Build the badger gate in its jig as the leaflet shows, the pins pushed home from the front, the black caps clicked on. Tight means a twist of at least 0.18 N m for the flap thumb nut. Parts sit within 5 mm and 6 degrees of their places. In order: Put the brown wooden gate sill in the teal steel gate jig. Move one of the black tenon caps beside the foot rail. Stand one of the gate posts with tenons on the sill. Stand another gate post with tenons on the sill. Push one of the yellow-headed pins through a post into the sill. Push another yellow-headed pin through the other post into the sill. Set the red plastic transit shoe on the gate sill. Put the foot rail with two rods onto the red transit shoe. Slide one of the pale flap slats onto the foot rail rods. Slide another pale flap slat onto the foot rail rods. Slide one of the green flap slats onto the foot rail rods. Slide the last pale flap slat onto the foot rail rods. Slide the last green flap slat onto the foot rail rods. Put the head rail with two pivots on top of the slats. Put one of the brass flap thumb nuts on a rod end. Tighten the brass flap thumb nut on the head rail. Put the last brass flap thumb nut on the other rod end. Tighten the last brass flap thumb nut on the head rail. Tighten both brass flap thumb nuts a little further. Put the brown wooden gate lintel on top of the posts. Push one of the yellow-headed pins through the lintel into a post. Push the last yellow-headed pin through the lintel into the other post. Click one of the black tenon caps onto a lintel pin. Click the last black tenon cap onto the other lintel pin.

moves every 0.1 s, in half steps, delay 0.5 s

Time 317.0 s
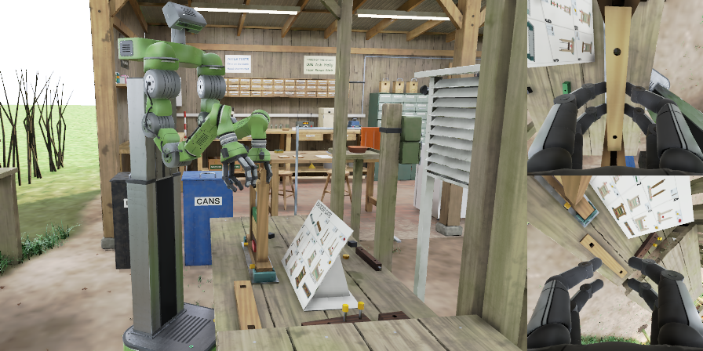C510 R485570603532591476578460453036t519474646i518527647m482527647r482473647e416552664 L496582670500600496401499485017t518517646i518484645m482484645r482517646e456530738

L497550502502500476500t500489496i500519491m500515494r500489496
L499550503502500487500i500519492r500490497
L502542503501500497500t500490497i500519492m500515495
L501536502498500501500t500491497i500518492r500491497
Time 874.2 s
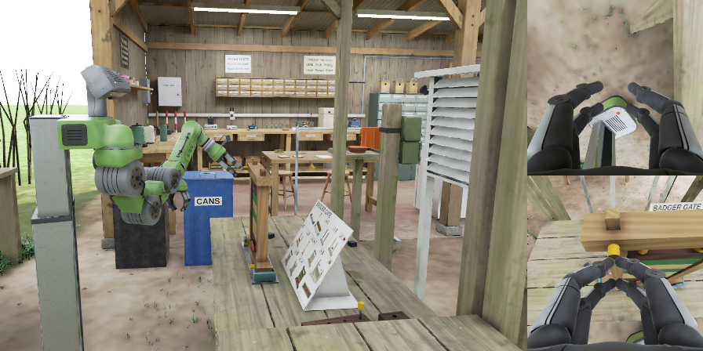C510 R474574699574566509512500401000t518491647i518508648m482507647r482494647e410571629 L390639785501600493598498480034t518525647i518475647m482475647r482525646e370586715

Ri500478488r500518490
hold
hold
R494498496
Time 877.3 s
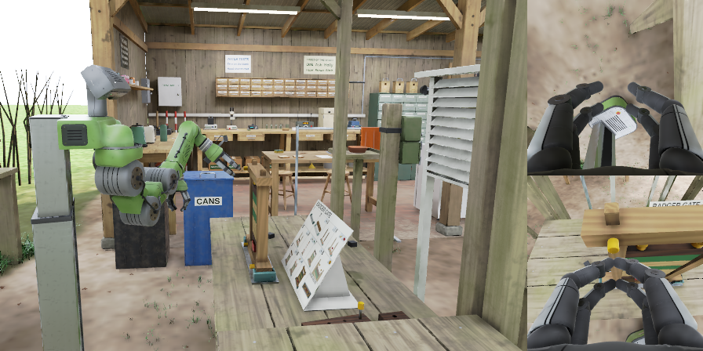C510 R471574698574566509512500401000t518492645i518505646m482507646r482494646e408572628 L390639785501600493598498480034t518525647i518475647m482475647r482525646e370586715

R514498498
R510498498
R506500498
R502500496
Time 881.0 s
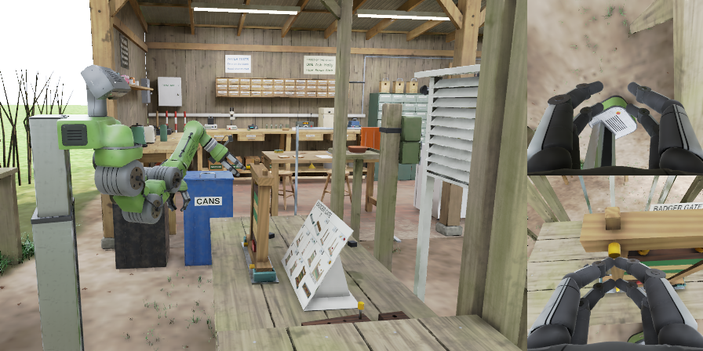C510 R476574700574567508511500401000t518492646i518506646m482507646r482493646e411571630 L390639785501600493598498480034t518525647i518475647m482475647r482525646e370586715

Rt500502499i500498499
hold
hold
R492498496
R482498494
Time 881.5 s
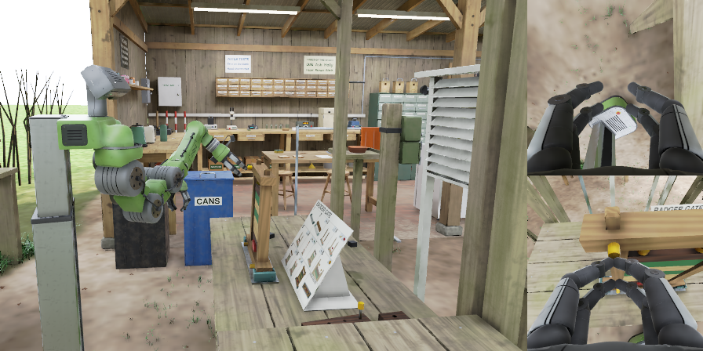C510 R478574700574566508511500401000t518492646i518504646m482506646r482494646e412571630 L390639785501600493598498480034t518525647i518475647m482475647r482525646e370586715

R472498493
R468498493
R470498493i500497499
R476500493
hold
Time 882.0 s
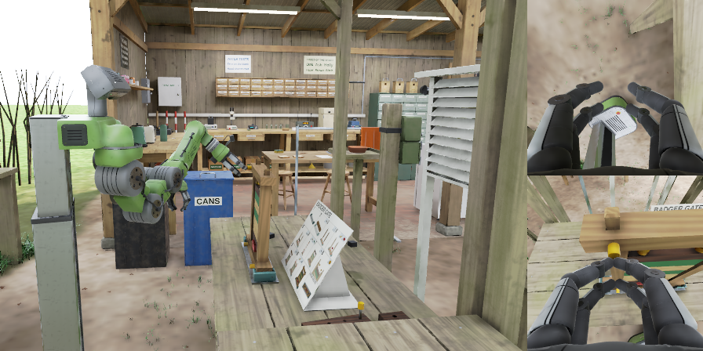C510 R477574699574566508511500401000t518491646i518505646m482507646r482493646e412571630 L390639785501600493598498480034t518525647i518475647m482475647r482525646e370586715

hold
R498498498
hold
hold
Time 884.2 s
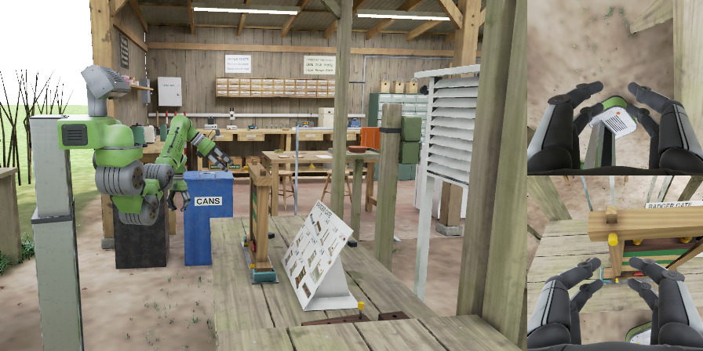C510 R461566696574566509511500401039t518473647i518527647m482527647r482473647e404568627 L390639785501600493598498480034t518525647i518475647m482475647r482525646e370586715

R537530397498506494500
R539532397498508494500
R539534397498508494500
R539534397498506494500
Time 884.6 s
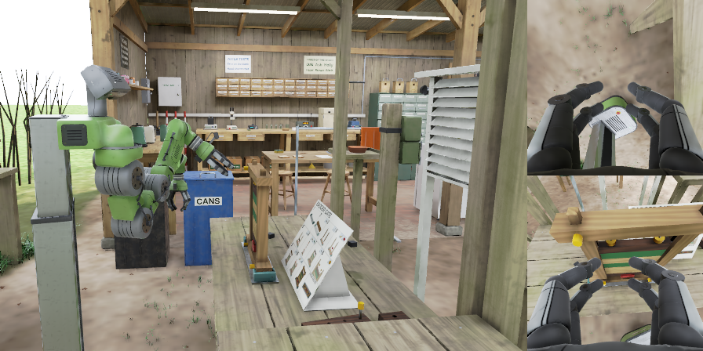C510 R465570677578563507509500400039t518473647i518527647m482527647r482473647e404577613 L390639785501600492598498480034t518525647i518475647m482475647r482525646e370586716

R541534397498506494500
R541532399498506494500
R543532401498506494500
R547532403500508494500
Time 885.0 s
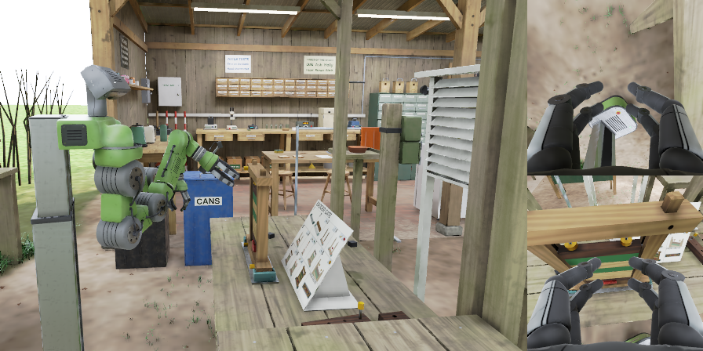C510 R473576656581559504506500400039t518473647i518527647m482527647r482473647e405591599 L390639785501600492598498480034t518525647i518475647m482475647r482525646e370586716

R555532405500508494500
R558532412498506494500
R562532416498506492500
R566532418500506492500
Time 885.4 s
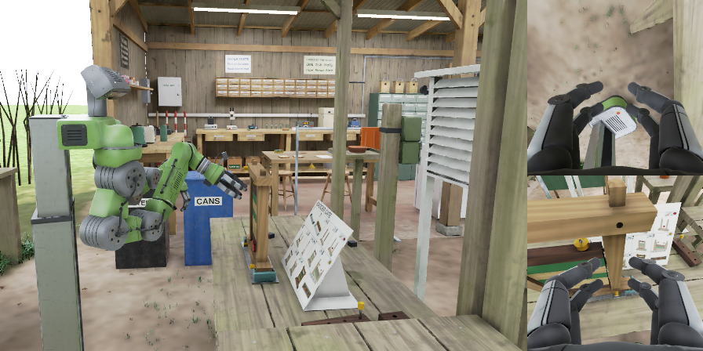C510 R481583634583555502502499400039t518473647i518527647m482527647r482473647e404603584 L390639785501600492598498480034t518525647i518475647m482475647r482525646e370586716

R568532420500506494500
R570532420500506494500
R572532422500506492500
R572530422498506492500
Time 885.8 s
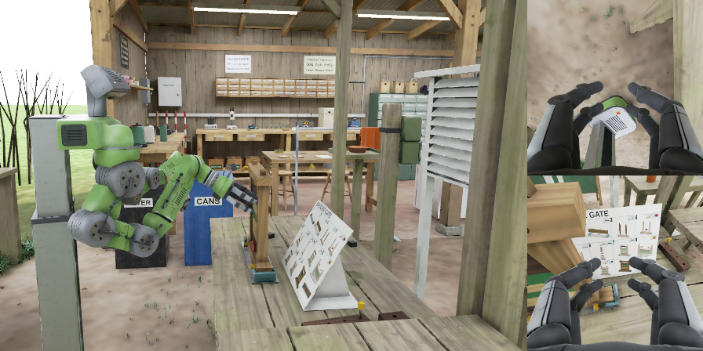C510 R493590614586552498498499400039t518473647i518527647m482527647r482473647e402611574 L390639785501600492598498480034t518525647i518475647m482475647r482525646e370586716

R572532424498506494500
R572532424500506494500
R572532424500506492500
R572532424500506492500
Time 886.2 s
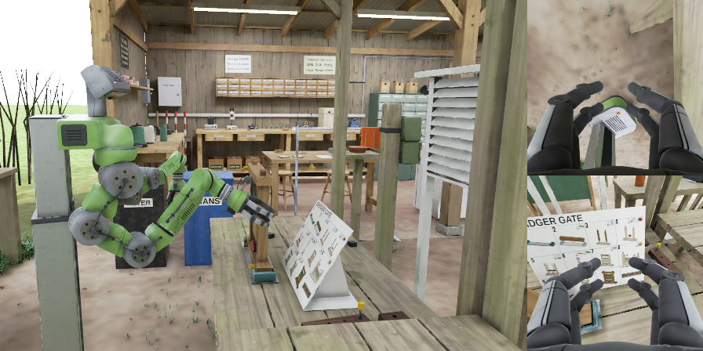C510 R508597596588548494494499400039t518473647i518527647m482527647r482473647e402617570 L390639785501600493598498480034t518525647i518475647m482475647r482525646e370586716

R574534424500504494500
R574534426498504494500
R574534426498506494500
R576534428500506494500
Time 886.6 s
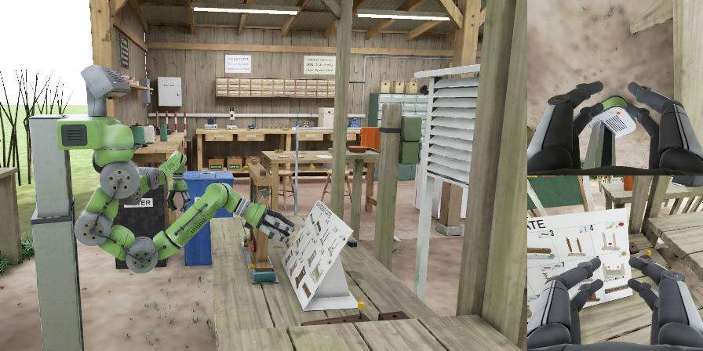C510 R524604579589544490490499401039t518473647i518527647m482527647r482473647e407621568 L390639785501600493598498480034t518525647i518475647m482475647r482525646e370586716

R578536432500506492500
R580538436500506492500
R584540442500506494500
R583540448498506494500
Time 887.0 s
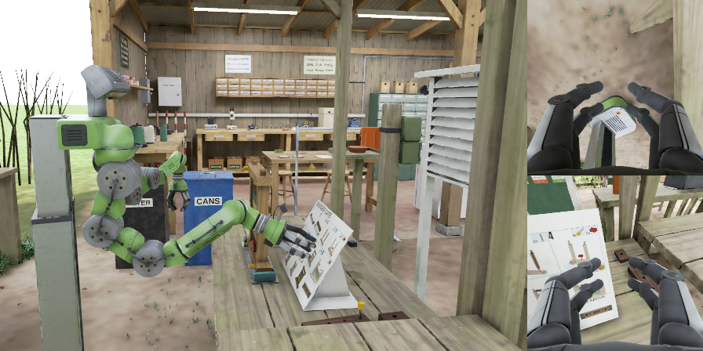C510 R540612563591540487486499401039t518473647i518527647m482527647r482473647e415622566 L390639785501600493598498480034t518525647i518475647m482475647r482525646e370586716

R573536460498506494500
R557530472500504496500
R532516487500502498500
hold
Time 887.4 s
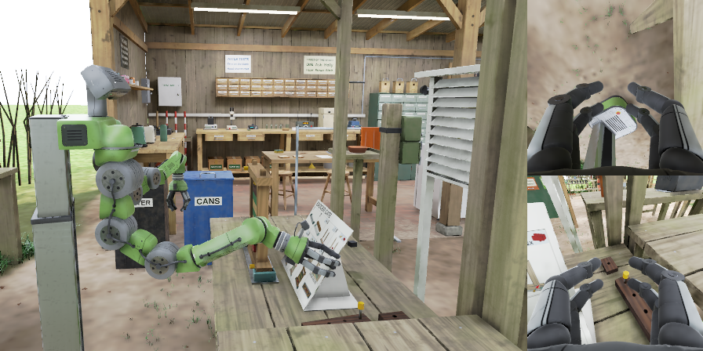C510 R557620547592535483481500402039t518473647i518527647m482527647r482473647e426622563 L390639785501600493598498480034t518525647i518475647m482475647r482525646e370586716

hold
hold
hold
hold
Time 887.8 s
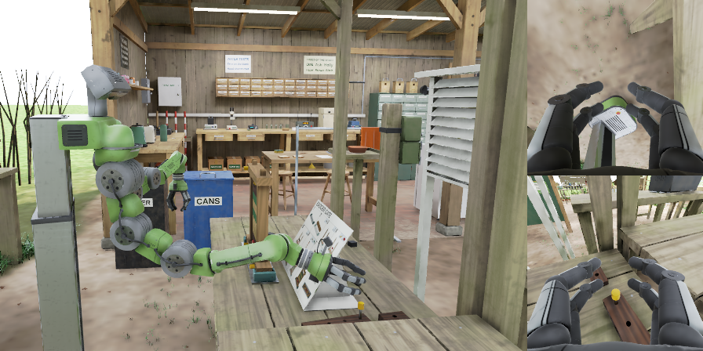C510 R572628538592532479477500403039t518473647i518527647m482527647r482473647e439619559 L390639785501600493598498480034t518525647i518475647m482475647r482525646e370586716

R502500500
hold
R500500500
hold
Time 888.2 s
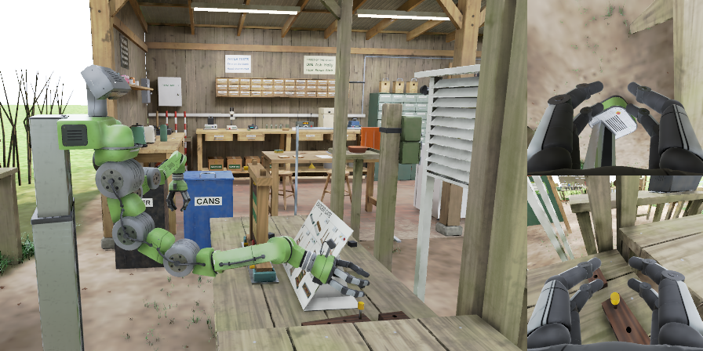C510 R574628537592531478477500403039t518473647i518527647m482527647r482473647e440618559 L390639785501600493598498480034t518525647i518475647m482475647r482525646e370586716

hold
R498516498
R498532498
R498546498
R498548498
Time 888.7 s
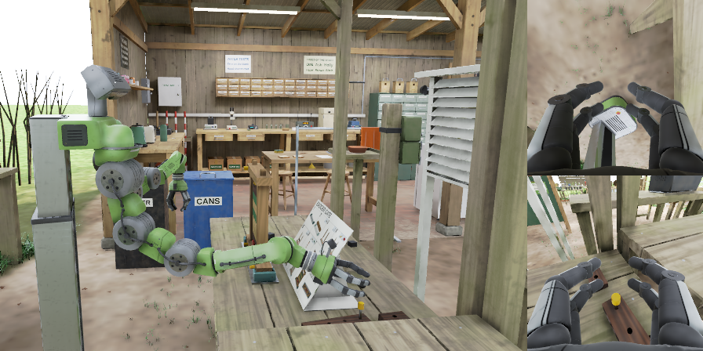C510 R574628538592531478477500403039t518473647i518527647m482527647r482473647e440618559 L390639785501600493598498480034t518525647i518475647m482475647r482525646e370586716

R498540498
R498524498
R498510500
hold
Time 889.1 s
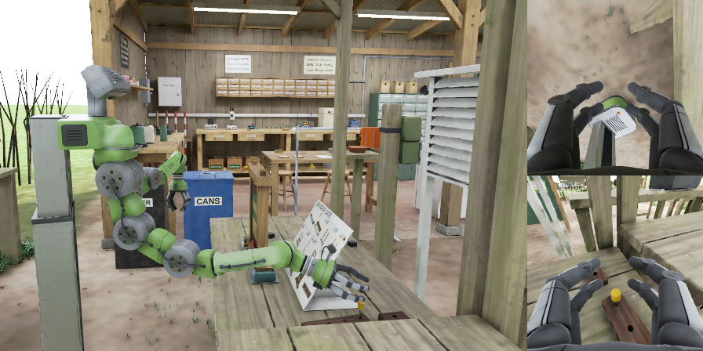C510 R574633538592531478477500403039t518473647i518527647m482527647r482473647e440619559 L390639785501600493598498480034t518525647i518475647m482475647r482525646e370586716

R500500498
hold
Rt500503500i500497500m500496500r500503500
Rt500505500i500495500m500494500r500506500
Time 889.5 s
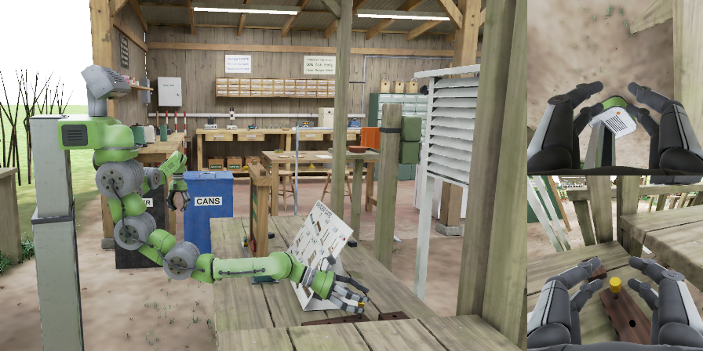C510 R574641538592531478477500403039t518473647i518527647m482527647r482473647e439621559 L390639785501600493598498480034t518525647i518475647m482475647r482525646e370586716

Rt500505500i500495500m500494500
Rt500505500i500495500m500494500r500506500
Rt500505500i500495500m500494500r500506500
Rt500505500i500495500m500494500r500506500
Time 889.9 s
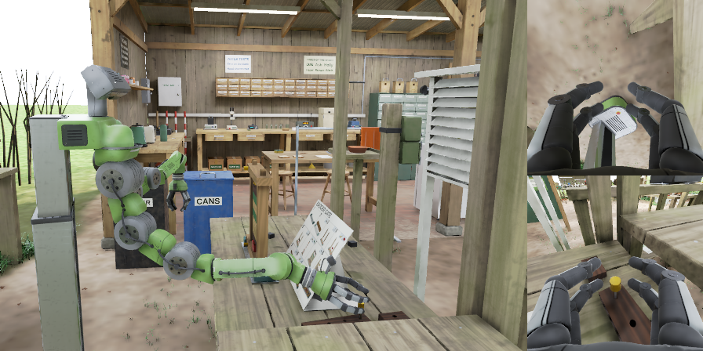C510 R574641538592531478477500403038t518473647i518527647m482527647r482473647e439621559 L390639785501600493598498480034t518525647i518475647m482475647r482525646e370586716

Rt500505500i500495500m500494500r500506500
Rt500505500i500495500m500494500r500506500
Rt500505500i500495500m500499500r500501500
Rt500505500i500495500m500499499
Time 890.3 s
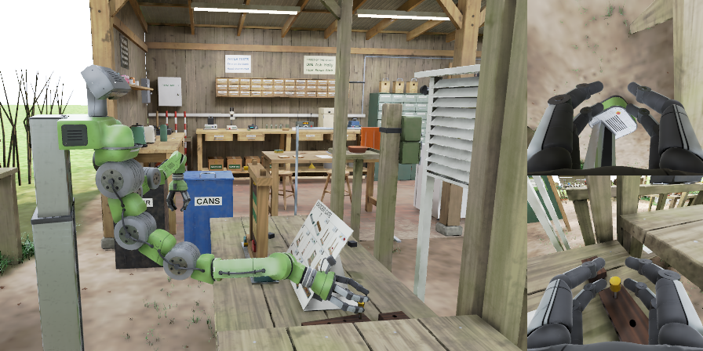C510 R574641538592531478477500403026t518480647i518522647m482520647r482480647e439621559 L390639785501600493598498480034t518525647i518475647m482475647r482525646e370586716

Rt500505500i500495500
Rt500505500i500494500r500501499
Rt500505500i500494500
Rt500504500i500494500
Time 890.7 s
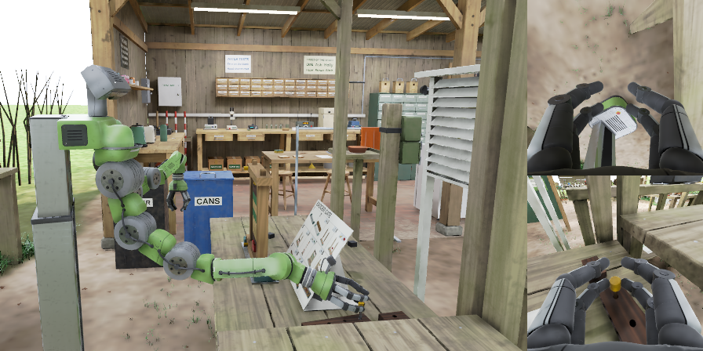C510 R574641538592531478477500403014t518486647i518516647m482515648r482484648e439621559 L390639785501600493598498480034t518525647i518475647m482475647r482525646e370586716

R498496498t500501499i500497498m500496498r500505498
R498490498t500505497i500492495m500489496r500511496
R498482498t500502498i500496497m500494498r500507498
R498470500
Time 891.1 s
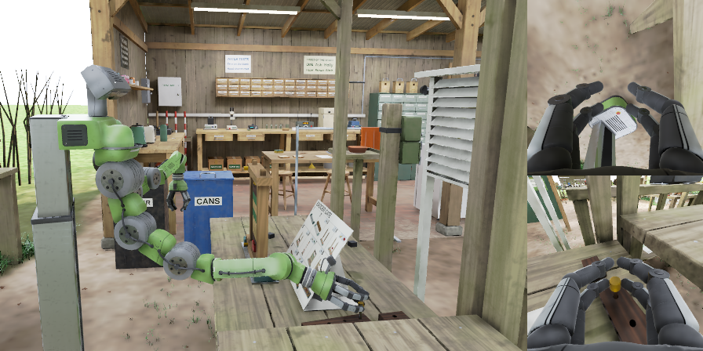C510 R574641538592531478477500403001t518492647i518509647m482515647r482484647e439621559 L390639785501600493598498480034t518525647i518475647m482475647r482525646e370586716

R500458500t500502499
R500444498
R496432500
R484424508506506502500m500494498
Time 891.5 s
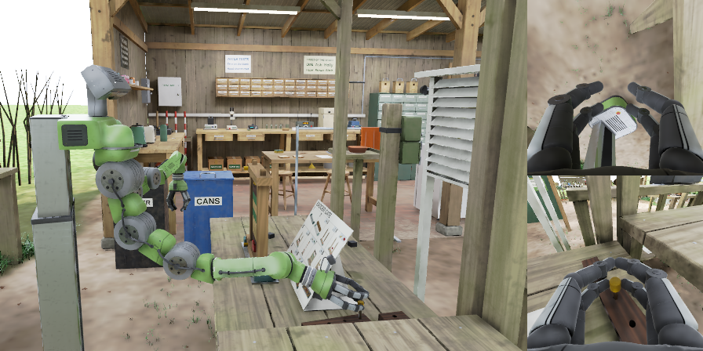C510 R574640538592531478477500403000t518494646i518507646m482514646r482485646e439621559 L390639785501600493598498480034t518525647i518475647m482475647r482525646e370586716

R472420517514512504500
R463416527520516509500
R457418533524520511500
R459420537526522511500
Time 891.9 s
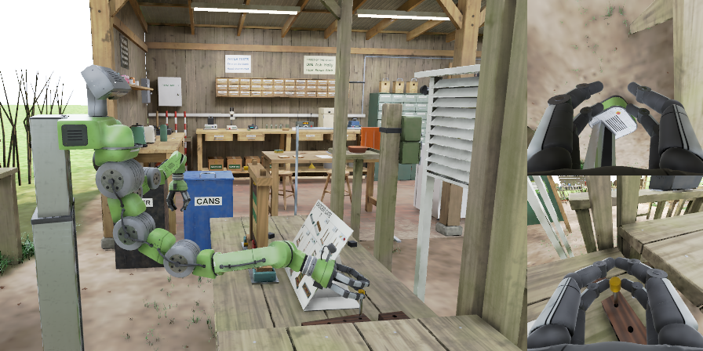C510 R574630538592531478477500403000t518494646i518507646m482515647r482485647e440619559 L390639785501600493598498480034t518525647i518475647m482475647r482525646e370586716

R465422539526524513500
R471422541526524513500
R477430541526524511500
R485434544526524509500
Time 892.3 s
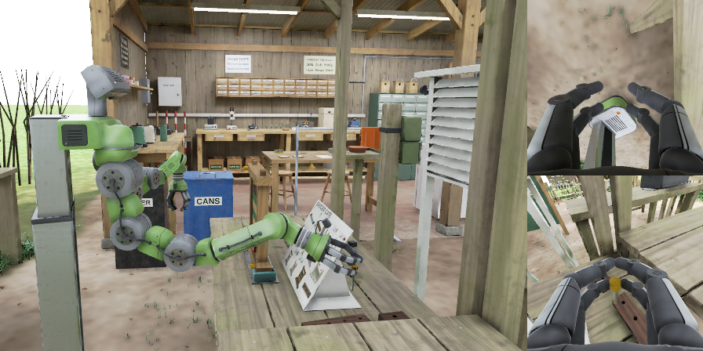C510 R568612543589538474468509406000t518494646i518507646m482515647r482485647e439615562 L390639785501600493598498480034t518525647i518475647m482475647r482525646e370586716

R493438546524524509500
R499448540522520509500
R503462532518516506500
R502478516510510502500
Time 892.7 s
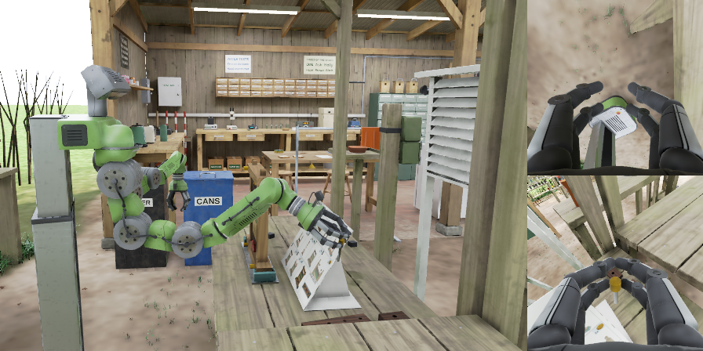C510 R560596551580550468451523416000t518494646i518507646m482515647r482485647e443606567 L390639785501600493598498480034t518525647i518475647m482475647r482525646e370586716

R500492504
hold
hold
hold
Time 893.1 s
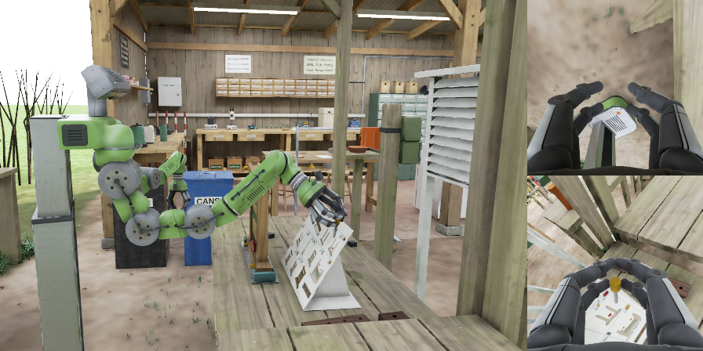C510 R559585561572560465437534430000t518494646i518507646m482515647r482485647e452593573 L390639785501600493598498480034t518525647i518475647m482475647r482525646e370586716

hold
R498502496
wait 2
R498498496
hold
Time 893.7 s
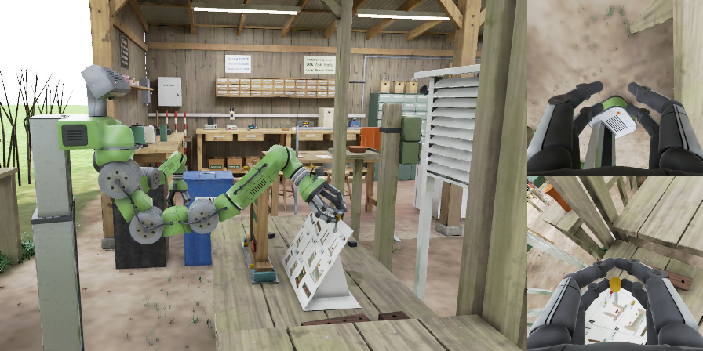C510 R560583563570561464435535433000t518494646i518507646m482515647r482485647e454589574 L390639785501600493598498480034t518525647i518475647m482475647r482525646e370586716

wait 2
B499504497
B498510493
B498517487
R496494504500500500500 B497523482
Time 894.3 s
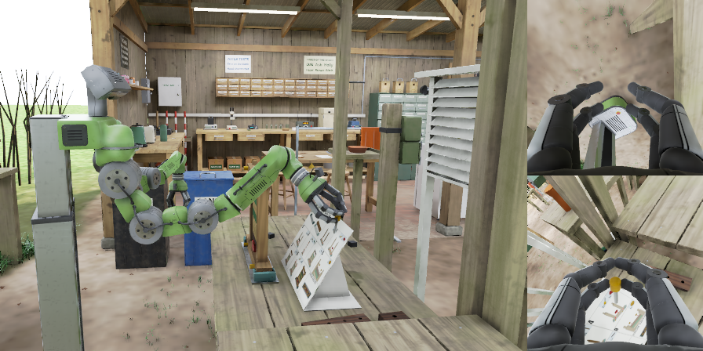C510 R560583562570561464435535433000t518494646i518507646m482515647r482485647e454590574 L390639785501600493598498480034t518525647i518475647m482475647r482525646e370586716

R496496504 B497530476
B496536472
B495541467
B495546463
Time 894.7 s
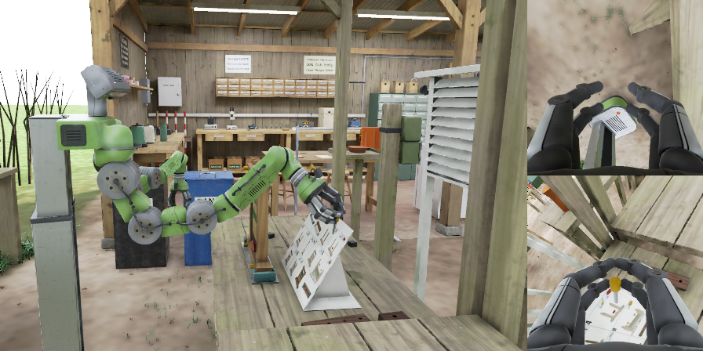C510 R558584561570562463434535434000t518494646i518507646m482515647r482485647e452590575 L391638787500600493598498479034t518525647i518475647m482475647r482525646e370586717

B495551459
B495556456
B494559454
B494562451
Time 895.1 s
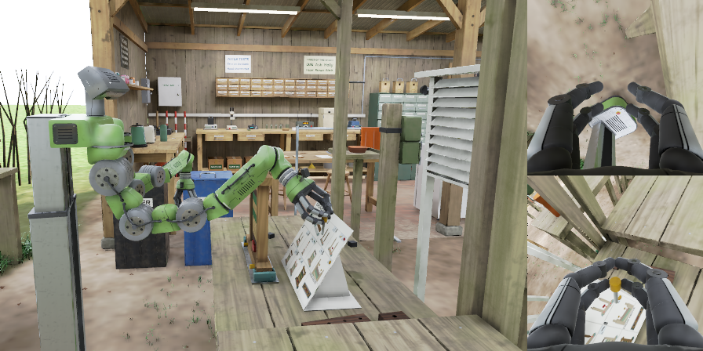C510 R547583558567562458429535439000t518494646i518507646m482515647r482485647e444589579 L399639796500600493596498471034t518525647i518475647m482475647r482525646e372586727

B494564449
B494566448
B494566448
B494566448
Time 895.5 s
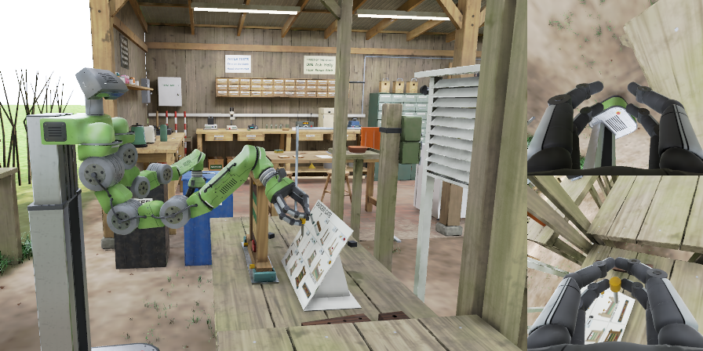C510 R529583554561562450422535449000t518494646i518507646m482515647r482485647e430589588 L412639809499600493591498459034t518525647i518475647m482475647r482525646e377586744

B494566448
B495564449
B495562451
B494559454
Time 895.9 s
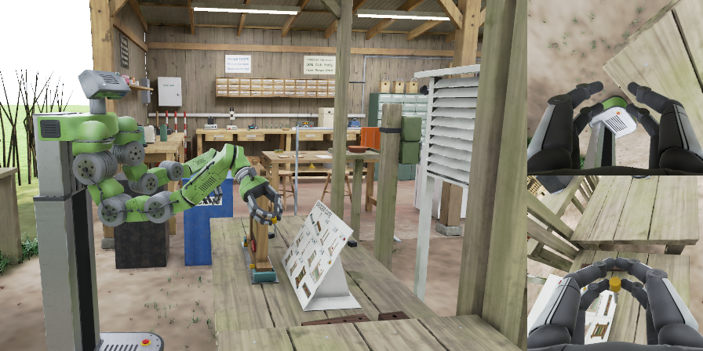C510 R507583554552562441415535461000t518494646i518507646m482515647r482485647e415589602 L431639824498600493584498445034t518525647i518475647m482475647r482525646e386586764

B494556456
B495551459
B495547463
B495542467
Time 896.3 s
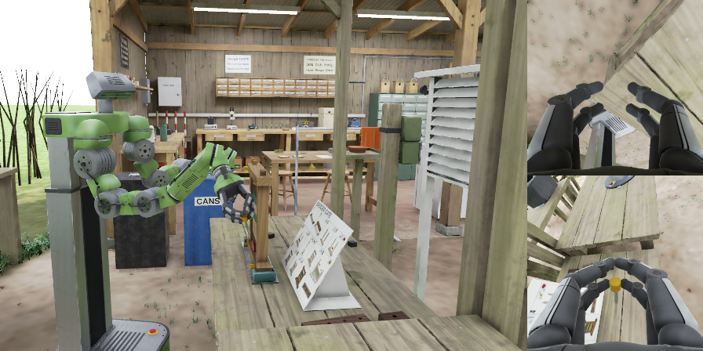C510 R485583557542562433410535475000t518494646i518507646m482515647r482485647e401589619 L452639835497600493574498433034t518525647i518475647m482475647r482525646e398586783

B496536471
B497530476
B497524481
B498517486
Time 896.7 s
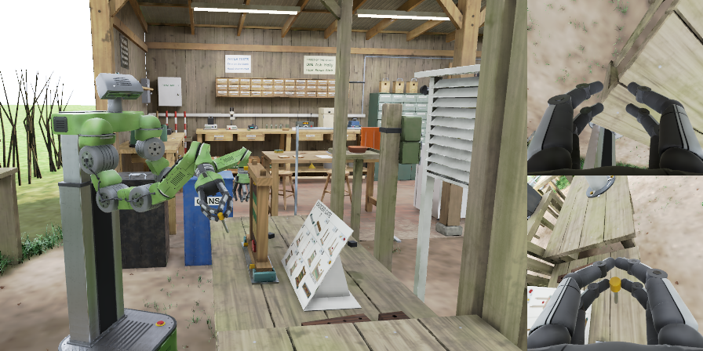C510 R467583562533561428407535487000t518494646i518507646m482515647r482485647e392589634 L471639842496600494565498424034t518525647i518475647m482475647r482525646e411586797

B499510492
hold
hold
hold
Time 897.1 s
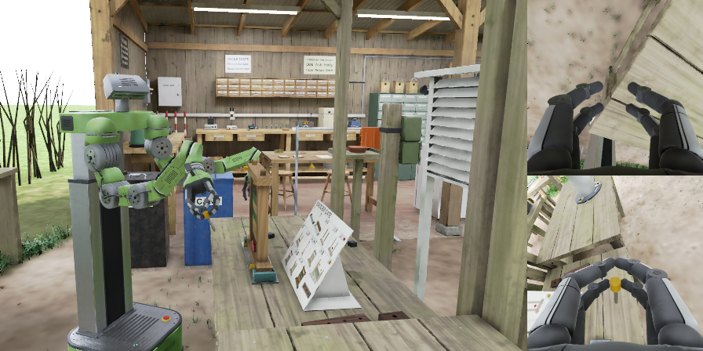C510 R456583566527562426406535495000t518494646i518507646m482515647r482485647e387589645 L484639844495600494558498419034t518525647i518475647m482475647r482525646e421586806

hold
hold
hold
hold
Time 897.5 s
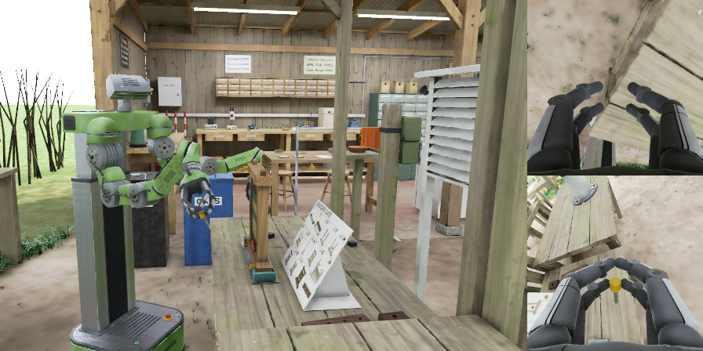C510 R453583567526562425406535497000t518494646i518507646m482515647r482485647e385589649 L487639845495600494556498417034t518525647i518475647m482475647r482525646e424586809

hold
R497500500
R500496511507506496500
R503494524514512492500
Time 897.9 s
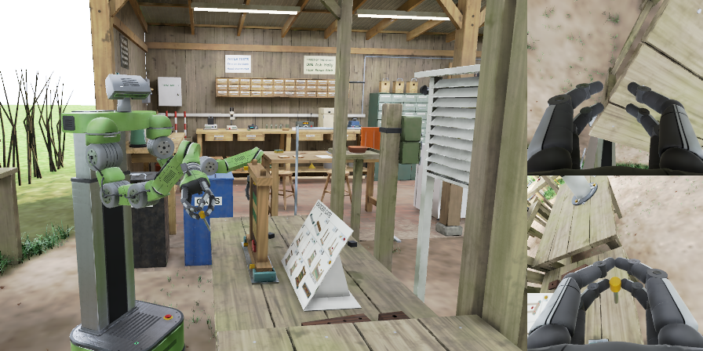C510 R453583567526562425406535497000t518494646i518507646m482515647r482485647e385589649 L487639845495600494556498417034t518525647i518475647m482475647r482525646e424586809

R506490536519516491500
R508490544525520488500
R509488546527522488500
R509488546527522488500
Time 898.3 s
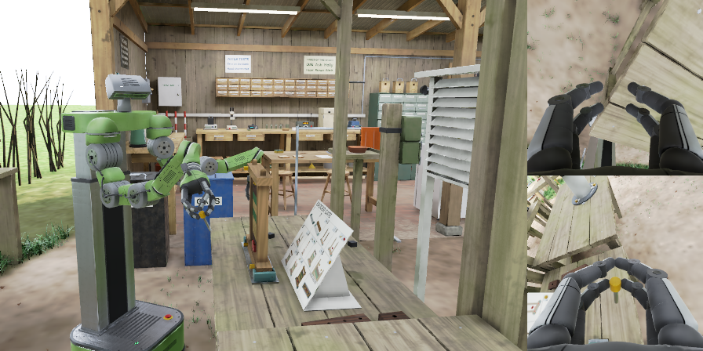C510 R453583567525562426406535498000t518494646i518507646m482515647r482485647e385589649 L487639845495600494556498417034t518525647i518475647m482475647r482525646e424586809

R508488547527522488500
R507488546527522488500
R508488544526522487500
R508490544526522487500
